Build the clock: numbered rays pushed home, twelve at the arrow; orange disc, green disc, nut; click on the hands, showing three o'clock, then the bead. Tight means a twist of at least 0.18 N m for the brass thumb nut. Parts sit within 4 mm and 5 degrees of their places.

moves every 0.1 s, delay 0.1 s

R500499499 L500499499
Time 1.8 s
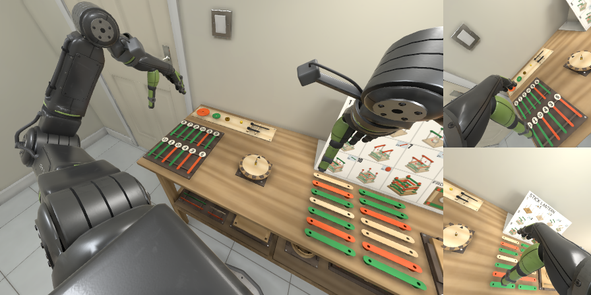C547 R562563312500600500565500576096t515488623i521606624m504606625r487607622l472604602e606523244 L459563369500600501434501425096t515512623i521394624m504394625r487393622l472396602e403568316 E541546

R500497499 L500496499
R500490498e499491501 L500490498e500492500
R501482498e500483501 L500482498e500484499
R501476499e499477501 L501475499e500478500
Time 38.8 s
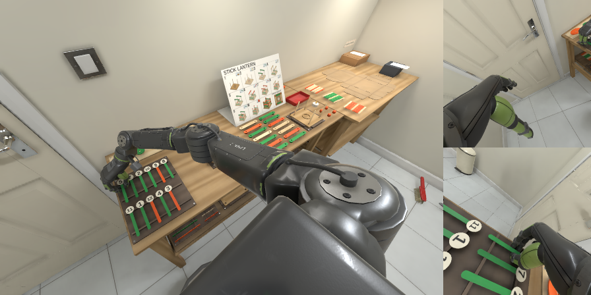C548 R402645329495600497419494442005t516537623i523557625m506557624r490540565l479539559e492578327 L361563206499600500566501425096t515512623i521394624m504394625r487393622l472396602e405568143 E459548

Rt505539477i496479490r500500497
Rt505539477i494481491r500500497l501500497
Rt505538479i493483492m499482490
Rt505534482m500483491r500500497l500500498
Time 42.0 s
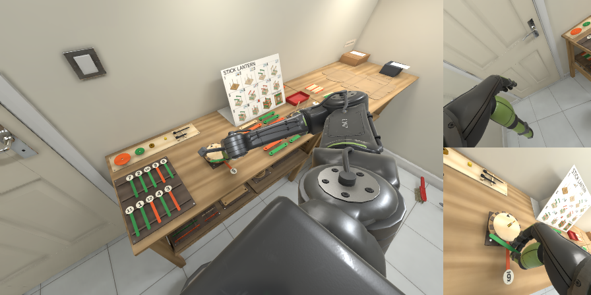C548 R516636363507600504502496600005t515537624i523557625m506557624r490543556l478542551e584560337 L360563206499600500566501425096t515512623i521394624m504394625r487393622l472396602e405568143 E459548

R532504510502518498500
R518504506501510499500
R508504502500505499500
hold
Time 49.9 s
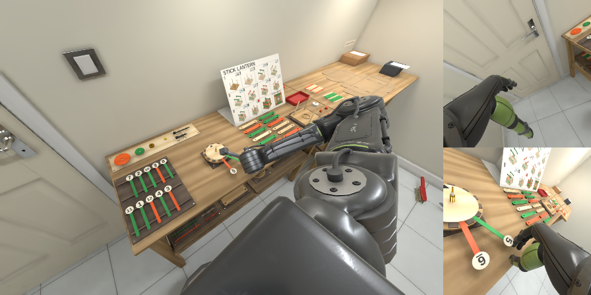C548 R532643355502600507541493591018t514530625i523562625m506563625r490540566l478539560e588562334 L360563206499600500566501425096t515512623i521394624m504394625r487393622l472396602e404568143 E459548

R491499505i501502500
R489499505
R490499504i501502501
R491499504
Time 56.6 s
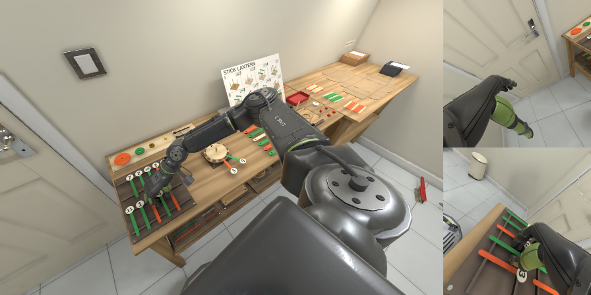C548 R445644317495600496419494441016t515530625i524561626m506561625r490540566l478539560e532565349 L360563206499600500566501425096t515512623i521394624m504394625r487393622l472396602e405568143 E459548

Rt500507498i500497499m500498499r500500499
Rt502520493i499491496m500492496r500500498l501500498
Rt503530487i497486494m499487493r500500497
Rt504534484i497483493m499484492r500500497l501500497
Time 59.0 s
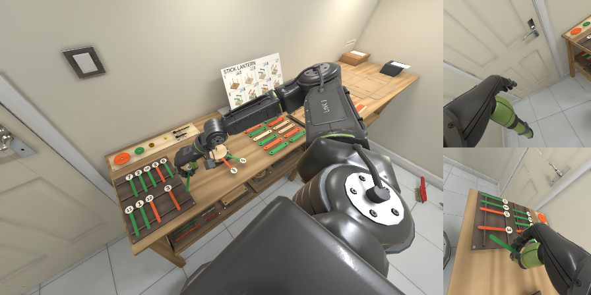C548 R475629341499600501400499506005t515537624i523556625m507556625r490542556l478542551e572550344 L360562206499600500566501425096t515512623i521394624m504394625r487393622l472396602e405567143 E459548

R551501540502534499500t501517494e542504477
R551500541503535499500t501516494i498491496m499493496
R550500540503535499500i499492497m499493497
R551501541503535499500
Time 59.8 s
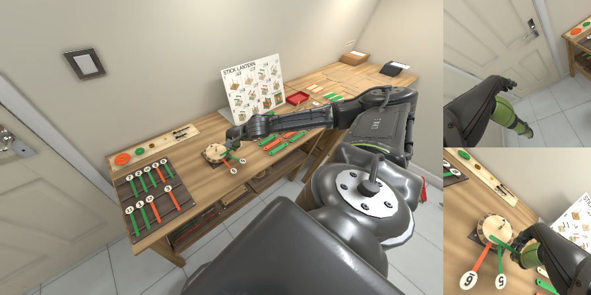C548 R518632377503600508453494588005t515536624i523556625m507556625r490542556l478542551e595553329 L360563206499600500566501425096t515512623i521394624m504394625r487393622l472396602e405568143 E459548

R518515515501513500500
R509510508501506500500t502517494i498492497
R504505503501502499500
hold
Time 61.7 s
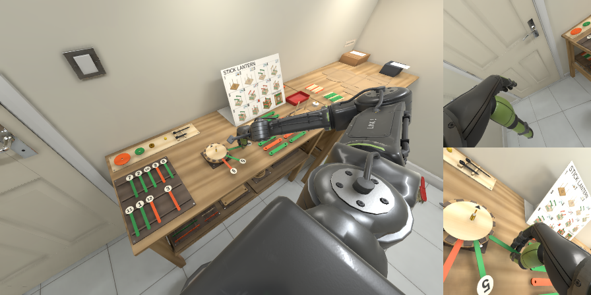C548 R525637383505599509469492595005t515536624i523556625m507556625r490542556l478542551e594554331 L360563206499600500566501425096t515512623i521394624m504394625r487393622l472396602e405568143 E459548

R501505500
R501507500500501500500
R501506500
R501504500
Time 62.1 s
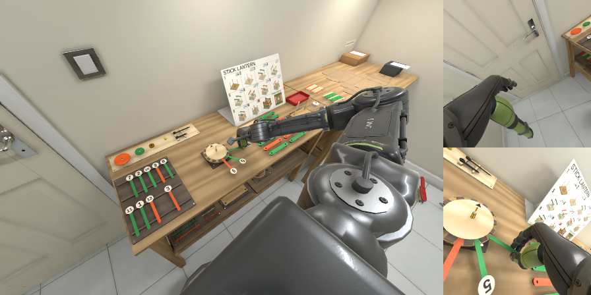C548 R525640383505599509470493595005t515536624i523556625m507556625r490542556l478542551e592554332 L360563206499600500566501425096t515512623i521394624m504394625r487393622l472396602e405568143 E459548

R499502500
R497500499500500501500
R494499499
R492499498
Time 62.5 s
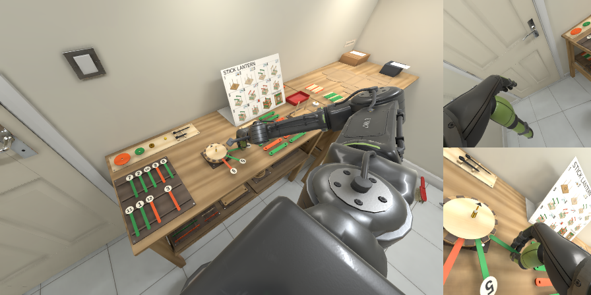C548 R523641383504599509470492595005t515536624i523556625m507556625r490542556l478542551e591555332 L360563206499600500566501425096t515512623i521394624m504394625r487393622l472396602e405568143 E459548

R493500499
R495500499500500501500
hold
hold
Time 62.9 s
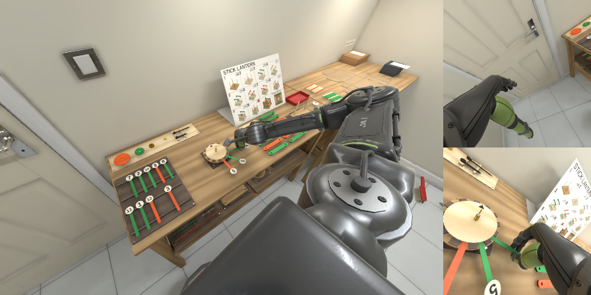C548 R522641383504599510470492595005t513536624i523556625m507556625r490542556l478542551e590555333 L360563206499600500566501425096t515512623i521394624m504394625r487393622l472396602e405568143 E459548

Rt505517494
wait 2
Rt503509497i499496498m499496498
Rt499500500i500499500m500499500
Rt500498500i500502500m500502500
Rt500496500i500504500m501504500
Rt501492500i500510500m500510500r500499502l500499501
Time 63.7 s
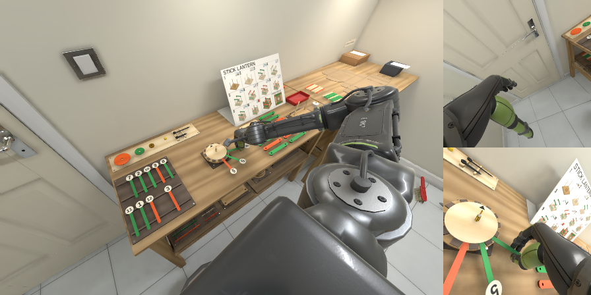C548 R521641382503600509470492595010t513533624i523558625m507558625r490542556l478542551e590555333 L360563206499600500566501425096t515512623i521394624m504394625r487393622l472396602e405568143 E459548

Rt501492500i500510500r501497503l501497503
Rt501495500i500506500r500498506l500499504
R501499500r500499504l500499503
Rr500500503l500501504
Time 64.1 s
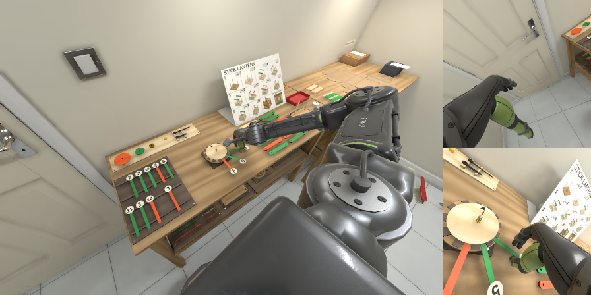C548 R521641382503599509470492595026t514526624i523567625m507567625r490540560l478540554e590555333 L360563206499600500566501425096t515512623i521394624m504394625r487393622l472396602e405568143 E459548

Rr500500502l501499504
Rr500500502l501499504
R501499500500499500500r500500502
Rr500500502
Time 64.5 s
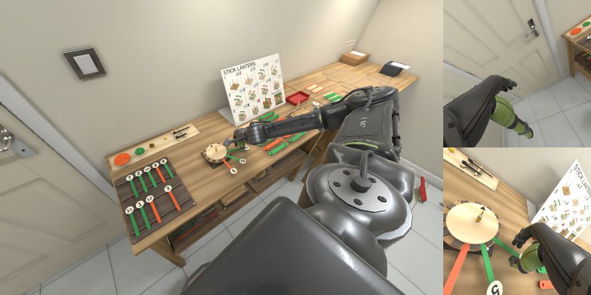C548 R521641382503599509470492595026t514526624i523567625m507567625r490540563l479539559e590555333 L360563206499600500566501425096t515512623i521394624m504394625r487393622l472396602e405568143 E459548

R501499500500499500500r500500502
R501497500
R500494500
R502491500
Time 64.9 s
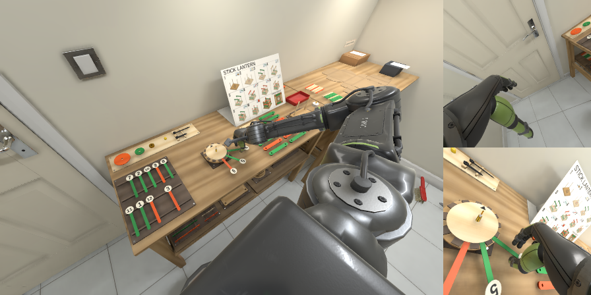C548 R522640382503600509468492595026t514526624i523567625m507567625r490540565l479539559e591555333 L360563206499600500566501425096t515512623i521394624m504394625r487393622l472396602e405568143 E459548

R506491500500501500500
R515493501500503502500
R527497502499504503500
R534499502499505504500t501505499i500499500m500498500
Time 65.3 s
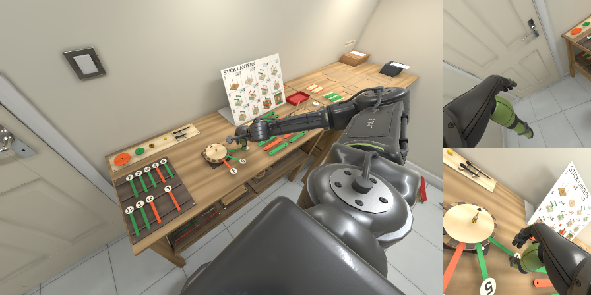C548 R528637383501600509472492596026t514526624i523567625m507567625r490540566l479539559e597553328 L360563206499600500566501425096t515512623i521394624m504394625r487393622l472396602e405568143 E459548

R533500501499505504500t502519495i499492498m499492497r500501498l500501498
R526503501499504503500t501507498i500498499m499497499r500501500l500501500
R515509501499503501500t502519493i499490497m499491496r500500498l500500498
R505511500t500498501i501500501m500500501r500500501l500499501
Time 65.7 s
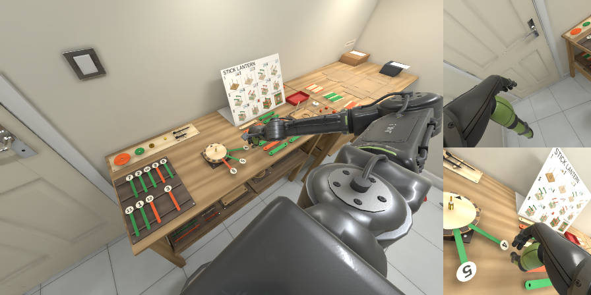C548 R539639384497600507478492597007t516539621i523561624m506561623r490541565l479540559e601552323 L360563206499600500566501425096t515512623i521394624m504394625r487393622l472396602e405568143 E459548

R500509500500500500500t501512496i499493498m500493498r500500499l500500499
R500506500t499487505i501506502m501505503r500500502l500500501
Rt499488504i501504502
hold
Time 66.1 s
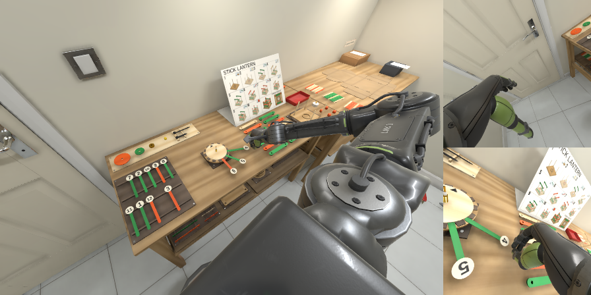C548 R539642384497600507479492597011t516536623i523562625m506562624r490540566l478539559e601553323 L360563206499600500566501425096t515512623i521394624m504394625r487393622l472396602e405568143 E459548

R500499500
hold
hold
R500501502
R501503504500499499500
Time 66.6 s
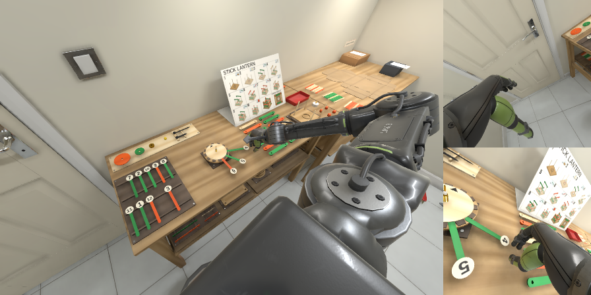C548 R539642384497600507479492597018t515531624i524563626m507563625r490540566l478539559e600553324 L360563206499600500566501425096t515512623i521394624m504394625r487393622l472396602e405568143 E459548

R501506505
R500508504499499499500
R499508502
R499507500
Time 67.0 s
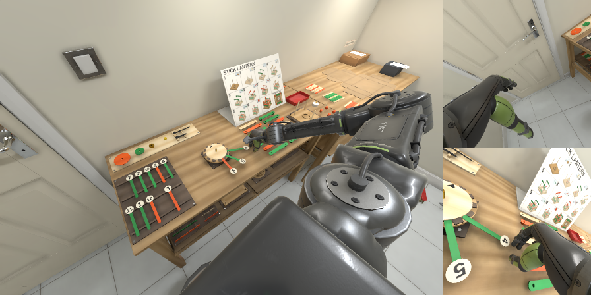C548 R539645386499600506477493597018t515531624i524563626m507563625r490540566l478539559e598554326 L360563206499600500566501425096t515512623i521394624m504394625r487393622l472396602e405568143 E459548

R499504499
hold
R498501499
R497500498
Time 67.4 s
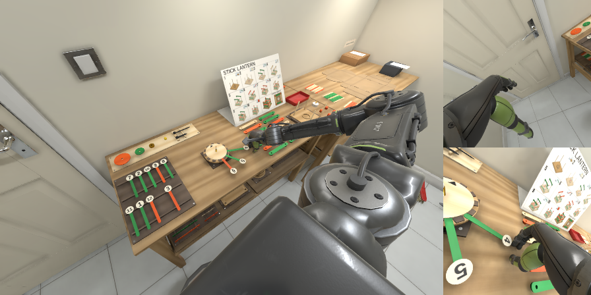C548 R539646386499600506477493597018t514531624i524563626m507563625r490540566l478539559e598554327 L360563206499600500566501425096t515512623i521394624m504394625r487393622l472396602e405568143 E459548

R496500498
R497499499t501498500
R497497498
R497496498500501500500t501498500
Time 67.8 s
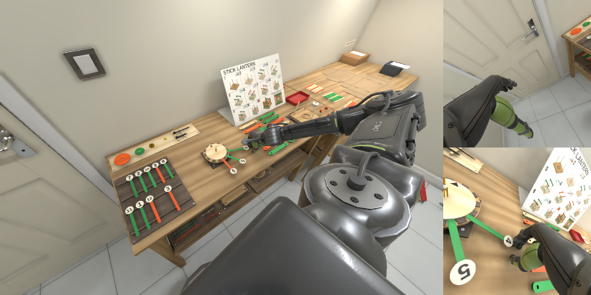C548 R538646385499600506477494597018t515530624i524563626m507563625r490540566l478539559e597554327 L360563206499600500566501425096t515512623i521394624m504394625r487393622l472396602e405568143 E459548

R497496498t501500500i500500499
R497496498t500501500
hold
hold
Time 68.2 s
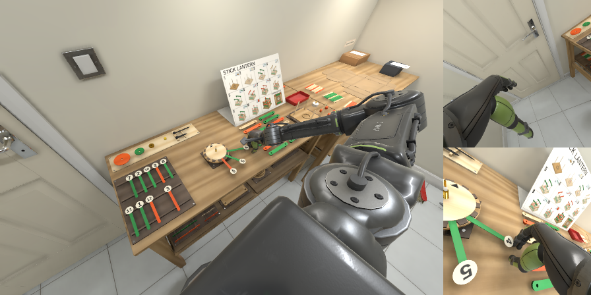C548 R537645384499600506478494597018t515530624i523563625m507563625r490540566l478539559e598554326 L360563206499600500566501425096t515512623i521394624m504394625r487393622l472396602e405568143 E459548

Ri501500500
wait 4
Ri501500501
hold
hold
hold
R497498498
R497496497500500501500
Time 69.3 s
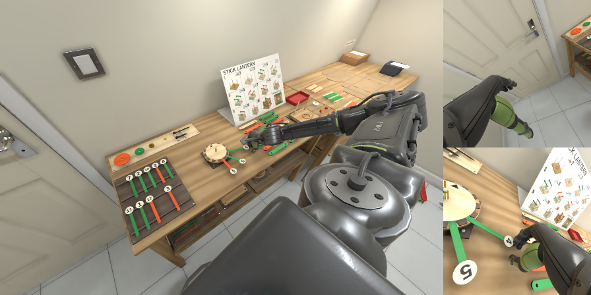C548 R537645384499600506479494597019t515530624i524564626m507563625r490540566l478539559e598554326 L360563206499600500566501425096t515512623i521394624m504394625r487393622l472396602e405568143 E459548

R498494496500501501500
R498493495500502500500i501499499
R498494494
R498496494501501500500
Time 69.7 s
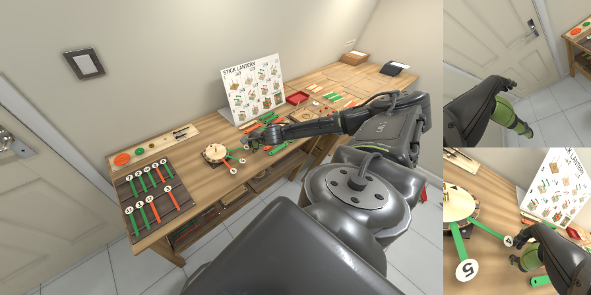C548 R538643383499600506481494598018t515530624i524563625m507563625r490540566l478539559e599553325 L360563206499600500566501425096t515512623i521394624m504394625r487393622l472396602e404568143 E459548

R497497493501502501500
R497498491500504501500
R497498490500504501500
R497498490500503500500
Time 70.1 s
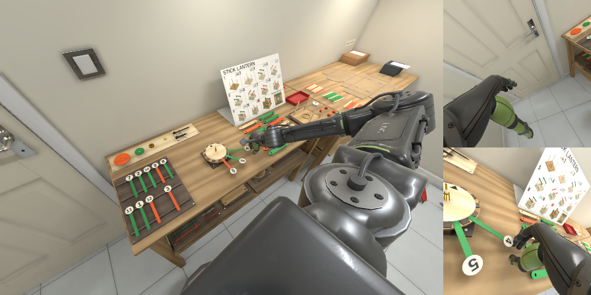C548 R538643379499600507487493599018t515530624i524563625m507563625r490540566l478539559e599553324 L360563206499600500566501425096t515512623i521394624m504394625r487393622l472396602e404568143 E459548

R496498492500502500500
R496498495500501501500i500501501
R496498497
R495498498
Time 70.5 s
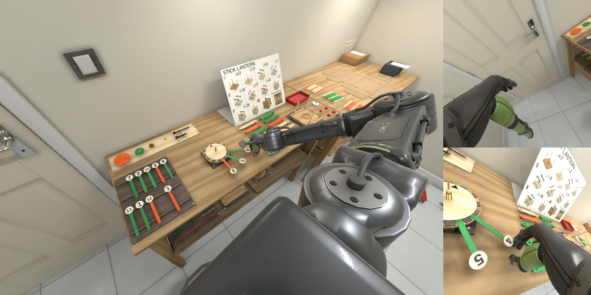C548 R538643377499600507490493599018t515530624i523563626m507563625r490540566l478539559e600553324 L360563206499600500566501425096t515512623i521394624m504394625r487393622l472396602e404568143 E459548

R493498499500500500500
R491498499
R489498499
R486498499i502502500
